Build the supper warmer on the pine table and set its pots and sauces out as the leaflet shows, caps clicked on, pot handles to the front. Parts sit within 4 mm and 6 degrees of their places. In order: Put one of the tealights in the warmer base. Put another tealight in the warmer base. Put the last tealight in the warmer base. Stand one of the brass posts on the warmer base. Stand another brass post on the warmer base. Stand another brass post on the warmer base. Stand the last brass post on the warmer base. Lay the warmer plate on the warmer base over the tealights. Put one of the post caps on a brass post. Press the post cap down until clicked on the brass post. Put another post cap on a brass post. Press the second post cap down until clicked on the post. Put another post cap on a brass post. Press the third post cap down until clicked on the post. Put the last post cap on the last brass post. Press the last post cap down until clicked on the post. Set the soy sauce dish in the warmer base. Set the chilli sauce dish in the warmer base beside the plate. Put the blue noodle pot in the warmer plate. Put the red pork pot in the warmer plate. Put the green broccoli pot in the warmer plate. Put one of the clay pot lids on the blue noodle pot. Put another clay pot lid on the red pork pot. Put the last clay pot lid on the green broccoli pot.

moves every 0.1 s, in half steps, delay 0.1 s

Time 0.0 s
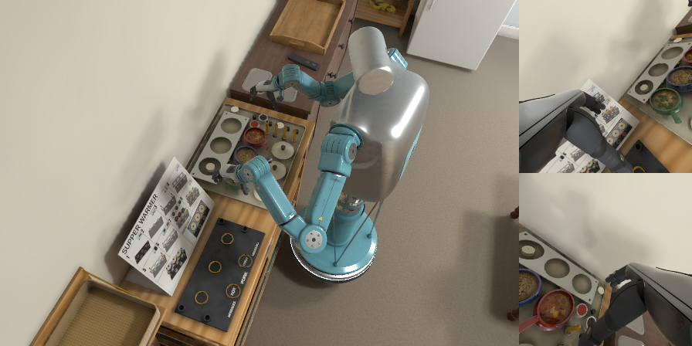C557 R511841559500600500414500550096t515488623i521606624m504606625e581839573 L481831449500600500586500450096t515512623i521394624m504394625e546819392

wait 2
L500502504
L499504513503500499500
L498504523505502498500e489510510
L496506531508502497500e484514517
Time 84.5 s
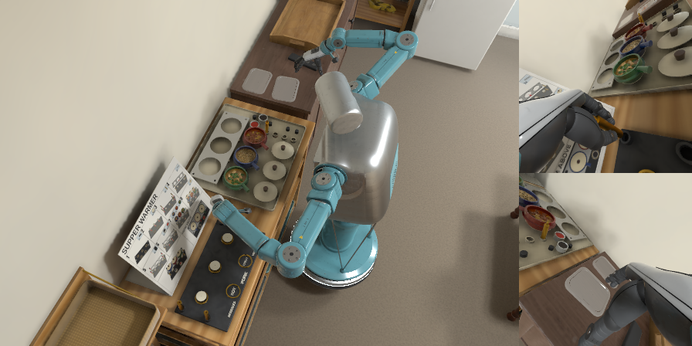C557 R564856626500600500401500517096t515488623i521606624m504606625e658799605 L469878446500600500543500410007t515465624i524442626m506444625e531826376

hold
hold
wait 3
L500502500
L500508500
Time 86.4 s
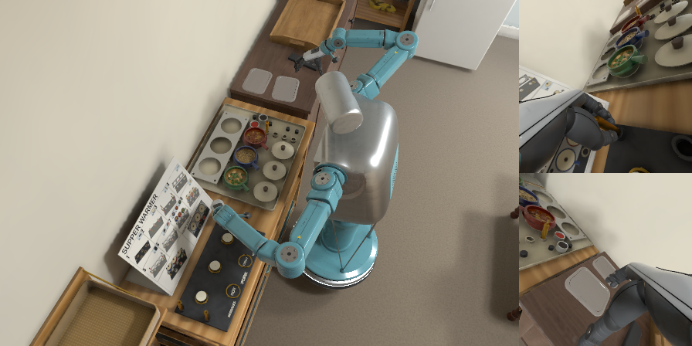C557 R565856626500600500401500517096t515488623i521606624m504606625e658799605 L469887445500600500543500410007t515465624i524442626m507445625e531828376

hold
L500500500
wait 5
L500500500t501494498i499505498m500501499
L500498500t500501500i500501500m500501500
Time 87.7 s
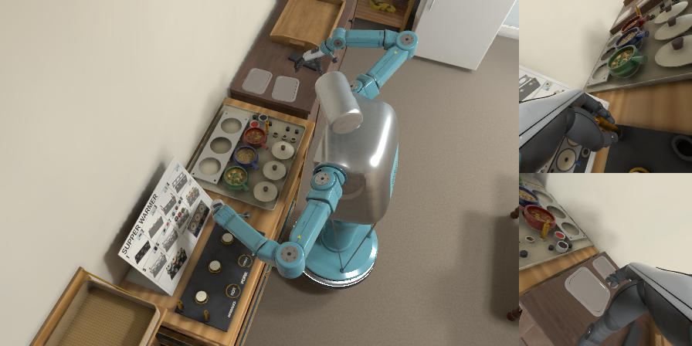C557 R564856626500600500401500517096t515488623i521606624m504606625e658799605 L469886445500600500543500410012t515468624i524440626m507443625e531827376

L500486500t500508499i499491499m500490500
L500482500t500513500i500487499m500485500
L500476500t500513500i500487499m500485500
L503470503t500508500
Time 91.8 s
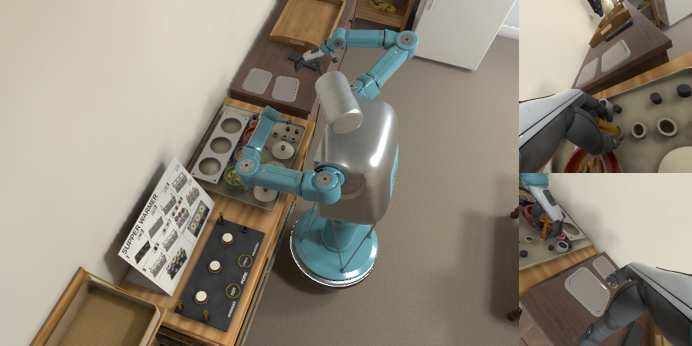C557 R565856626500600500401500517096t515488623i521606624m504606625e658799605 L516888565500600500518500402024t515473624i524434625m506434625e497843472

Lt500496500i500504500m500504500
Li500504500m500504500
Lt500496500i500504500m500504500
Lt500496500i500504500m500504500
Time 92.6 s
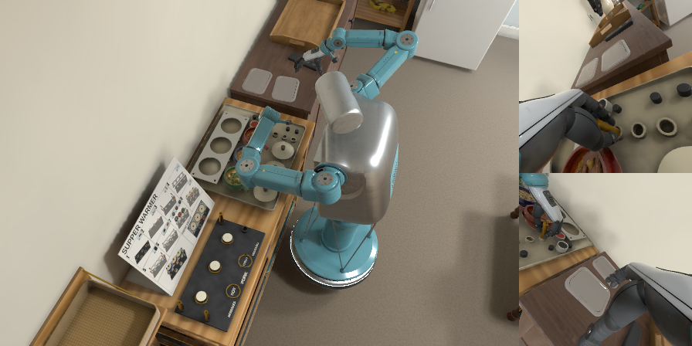C557 R565856626500600500401500517096t515488623i521606624m504606625e658799605 L516888565500600500518500402010t516468625i524443626m507443626e497844472

Lt501488496i499503498m499503498
Li499505498m499505498
Lt501489497i499507498m499507498
hold
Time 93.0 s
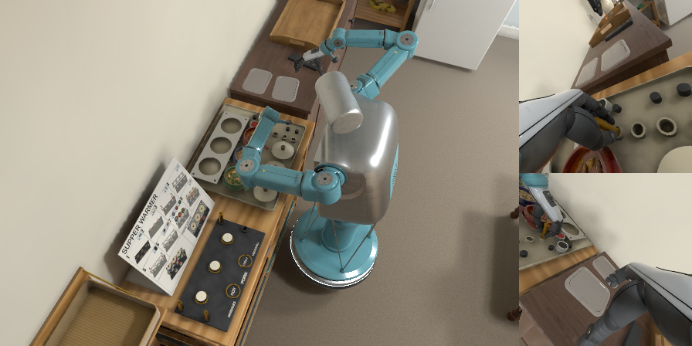C557 R564856626500600500401500517096t515488623i521606624m504606625e658799605 L516888565500600500518500402008t516465624i524442625m506442625e497844472

hold
L500484500m500505498
L500464500
L499436497
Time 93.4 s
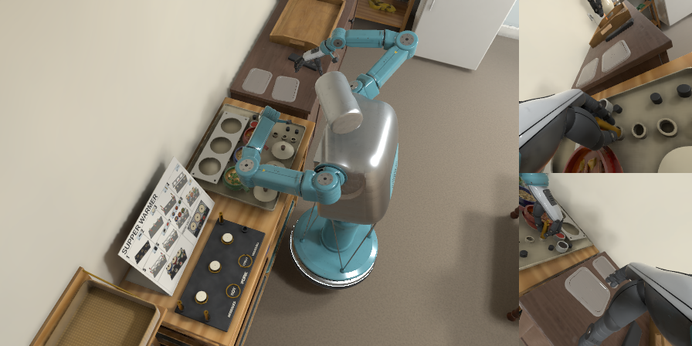C557 R564856626500600500401500517096t515488623i521606624m504606625e658799605 L516887565500600500518500402008t516465624i524442626m506444625e497843472

L499416488
L492402465
L484398440
L478416410e472454423
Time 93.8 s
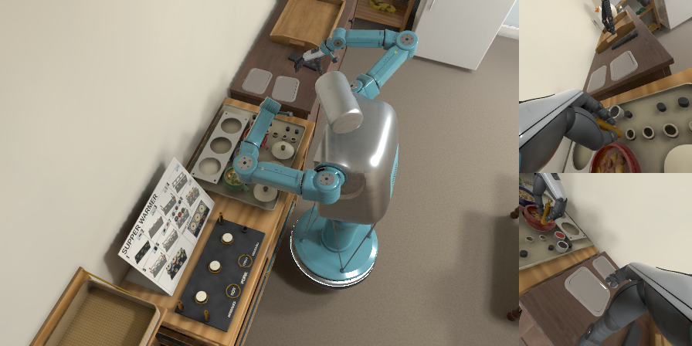C557 R565856626500600500401500517096t515488623i521606624m504606625e658799605 L515869560500600500518500402008t516465624i524442626m506444625e495835470

L472442388e473470397
L470470374e479490378
L468488369e491504368
L469506367e505512361
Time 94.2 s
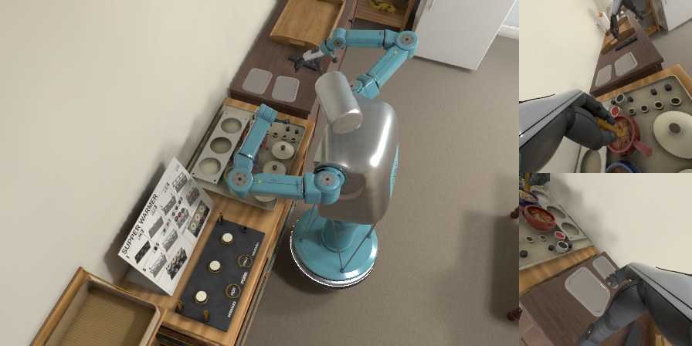C557 R564856626500600500401500517096t515488623i521606624m504606625e658799605 L509858537500600501518501402008t516465624i524442626m506444625e490829450

L469516367e519514354
L469522367
L470526369
L470528369
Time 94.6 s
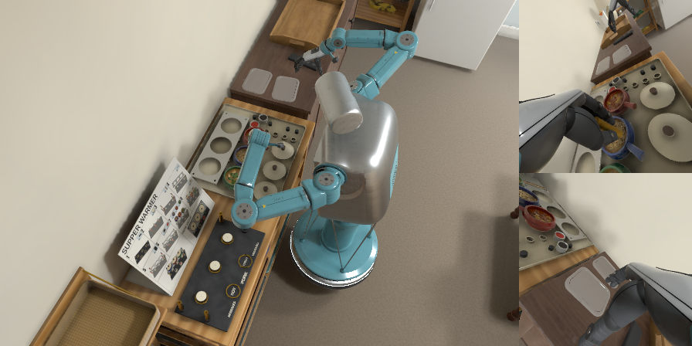C557 R564856626500600500401500517096t515488623i521606624m504606625e658799605 L503861509500600501518501402008t516465624i524442626m506444625e493832420

L471530368
L471528368
L475528369
L479528369
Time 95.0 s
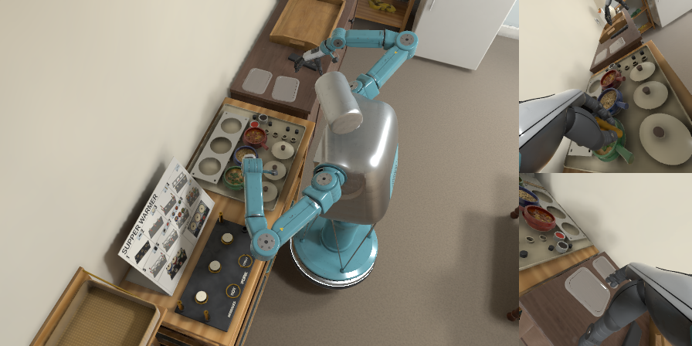C557 R564856626500600500401500517096t515488623i521606624m504606625e658799605 L497867482500600501518501402008t516465624i524442626m506444625e511833392

L483528369
L486528368t500490497
L489528371
L489526385e582462474
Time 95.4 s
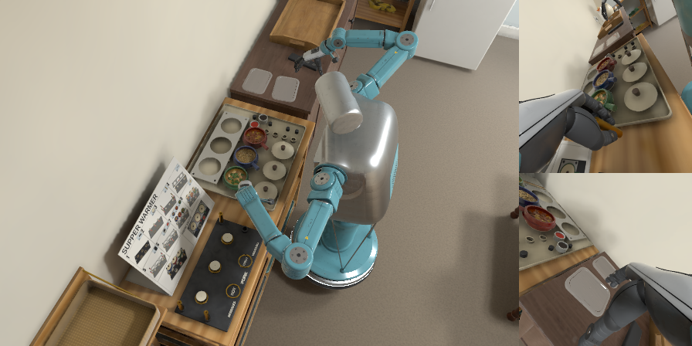C557 R565856626500600500401500517096t515488623i521606624m504606625e658799605 L494873455500600500518500402008t516465624i524442626m506444625e536824374

L491528405e558482485
L493528439e529492494
L495528467
L500518487
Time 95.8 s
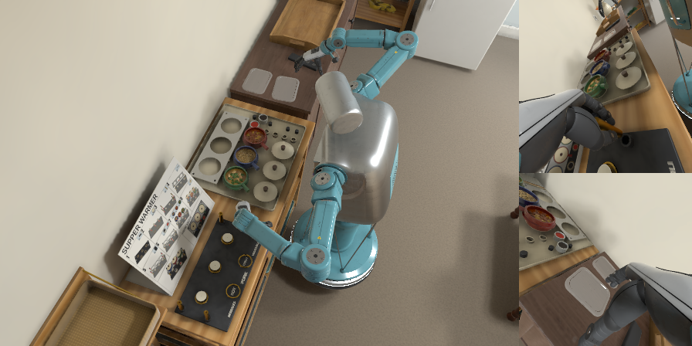C557 R565856626500600500401500517096t515488623i521606624m504606625e658799605 L493879438500600500518500402008t515465624i524442626m506444625e549818370

hold
hold
hold
hold
L498500499
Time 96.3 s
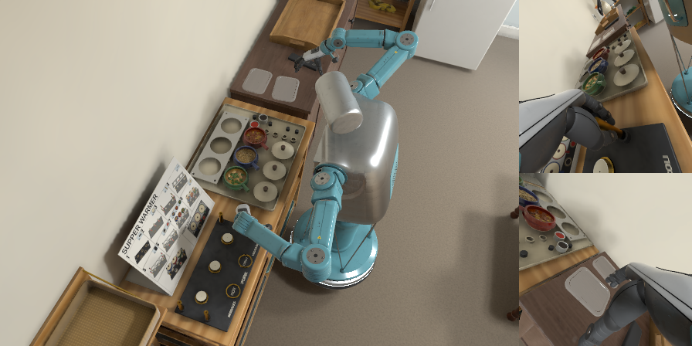C557 R564856626500600500401500517096t515488623i521606624m504606625e658799605 L493880437500600500518500402008t515465624i524442626m506444625e550818370

L497502501
L497504501
L499508502
L500510500
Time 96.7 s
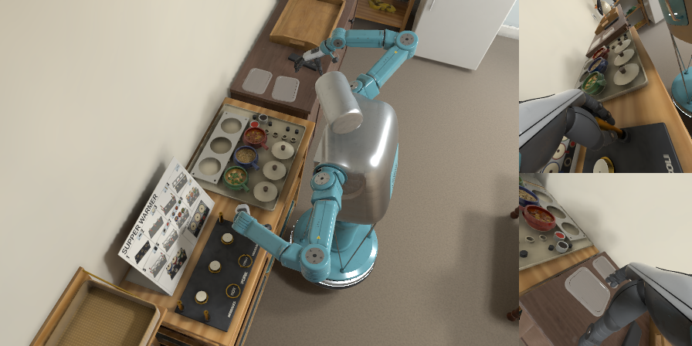C557 R564856626500600500401500517096t515488623i521606624m504606625e658799605 L493881437500600500518500402008t515465624i524442626m506444625e549818370

L500510500
L498510499
L500510500
L500510500
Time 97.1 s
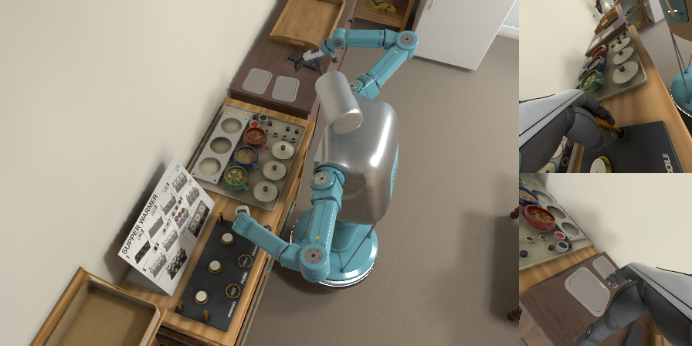C557 R564856626500600500401500517096t515488623i521606624m504606625e658799605 L492883437500600500518500402008t515465624i524442626m506444625e548818370

L500510500
L500510500
L500510500
L500510500
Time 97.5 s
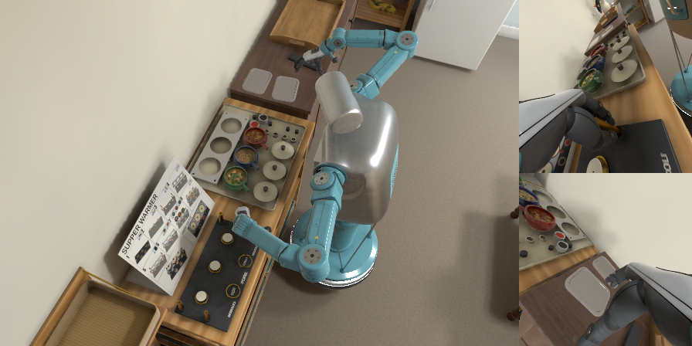C557 R564856626500600500401500517096t515488623i521606624m504606625e658799605 L493886437500600500518500402008t515465624i524442626m506444625e548818370

L500510500t500490497i498507497
L500508500
L500500500
hold
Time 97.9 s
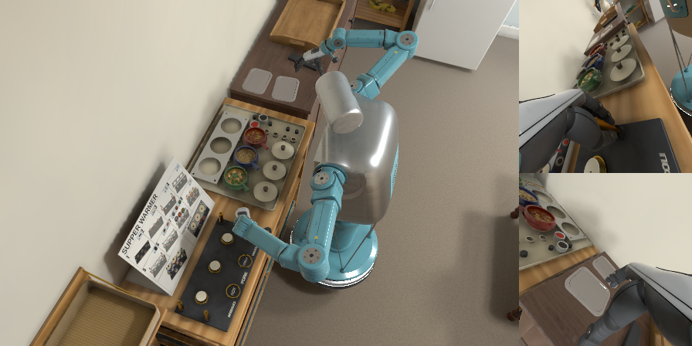C557 R565856626500600500401500517096t515488623i521606624m504606625e658799605 L493887437500600500518500402007t515465624i524443625m506444625e547819371

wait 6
Ri501500500m501500500
Ri502500500
Rm502500500
Ri502500500
hold
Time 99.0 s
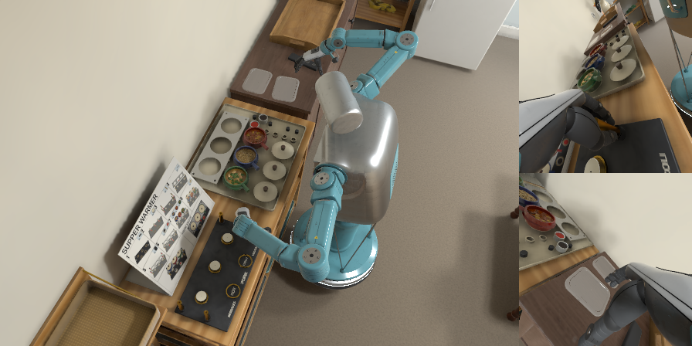C557 R565856626500600500401500517096t515488623i523605624m506606625e658799605 L493887437500600500518500402008t515465624i524443625m506444625e548819370

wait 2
R488504492500496500500t500501500i500496501m500498500 L498498499t500491497i499506498
R475508482500490500500t500507501i500490501m500493500 Lt500496499i499502499m500502499
R455514468500480500500t500512501i500486501m500488500 L499496502t500501500i500499500m500499500
R439518456500474500500t500515501i500488500m500488500 Lt500501500
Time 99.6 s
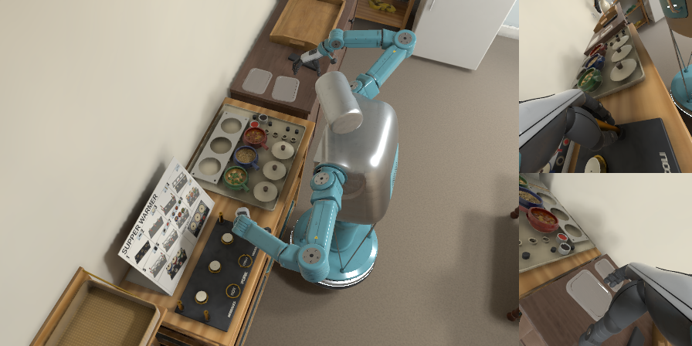C557 R561857623500600500401500512093t515492624i524598626m506602625e656799607 L493887437500600500518500402009t515466624i524442625m506443625e548819370

R419524443500466500500t500513500i500489500m500488500 L500494500t500502500i500498500m500498500
R404528431500460500500t500512500i500489500m500488500 L500492500t500502500i500498500m500498500
R397530428500456500500t500513500i500489500m500488500 L500488500t500504500i500495500m500495500
R395532427499456502500t500513500i500489500m500488500 L500482500t500509500i500490500m500489500
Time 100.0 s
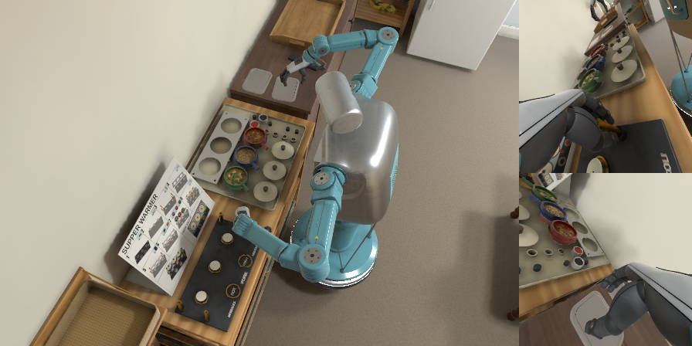C557 R544862610501600500401501487062t515508624i524583626m506587625e641807621 L493885437500600500518500402014t515469624i524440625m506441626e548818370

R395532427499456502500t500511500i500495500m500488500 L501476498t500510500i500489500m500487500
R394530424499456502500t500503500i500495500m500495500e348636524 L500468500i500491500
R394530424499456502500t500502500i500497500m500495500e344612498 L500454500m501495500
R395530423502456501500m500498500e348582480 L498440504
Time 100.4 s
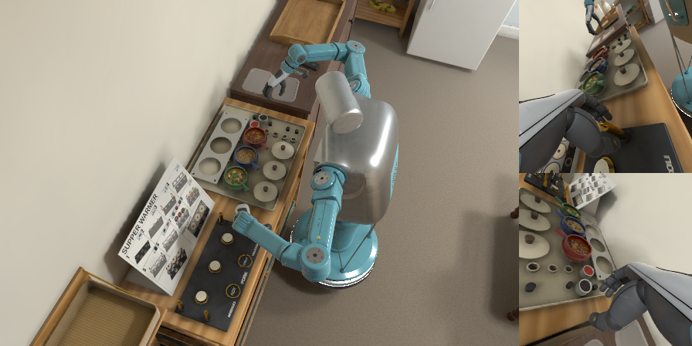C557 R522869595500600500410500456041t515519624i524575626m506575625e612834632 L493879437500600500518500402035t515478624i524428625m506428626e549818370

R395532423502456501500t501513498i499493499m500493498 L492426523500504500500
R395530423499456502500t500501500i500498500m500499500 L482420549501508498500
R394532424499456502500t500499500i500501500 L468442582501514498500
R396532425499456502500t499495501 L459474609500518500500
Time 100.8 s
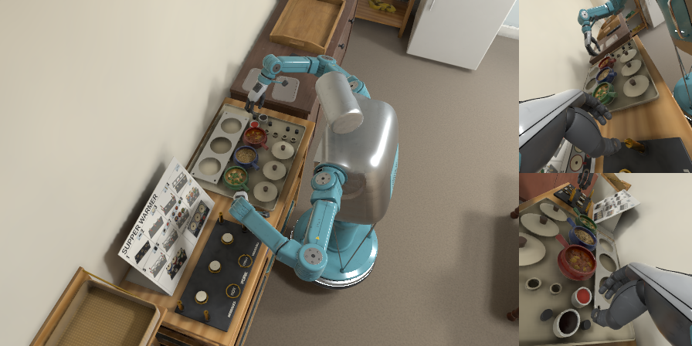C557 R500875579501600500428500430031t516524624i523570625m506571625e581849625 L490864444500600500514500401037t515479624i524427625m507427626e545819371

R396530425501458503500i500502500 L455502620500520500500
R399528429501458503500 L456518623502520501500
R410526437499464502500 L457528621502520501500e391542593
R425522448499470502500 L457532621502520501500
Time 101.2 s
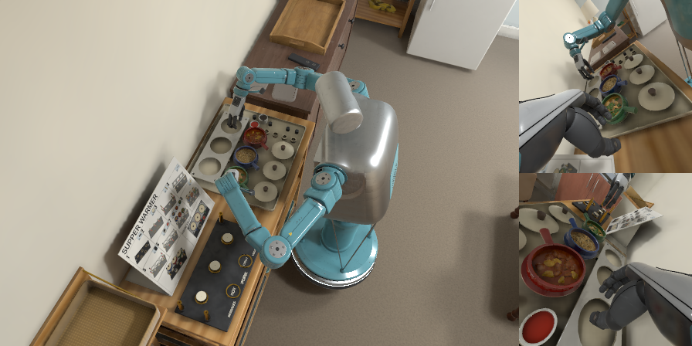C557 R479881564501600500453500412037t515520625i524573625m506572625e556851609 L481865468501600500500500400037t515479624i524427625m507427626e519830384

R447516462501478503500 L455532620501520503500
R465510475501486503500 L457534621501520503500
R483504490 L457534621501520503500
R493502497499498502500 L455534620501520503500
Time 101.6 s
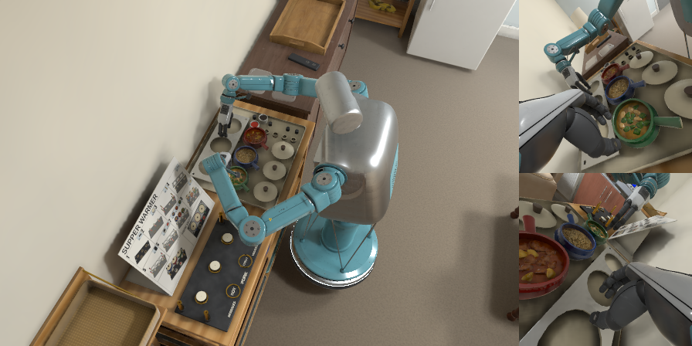C557 R470884557501600500466500406037t515520625i524573625m506572625e543848594 L473871490501600500487500401037t515479624i524427625m507427626e500837406

L456532619501520503500
R500500500 L458534615501518503500
L462534601501516503500
L468532580501514503500
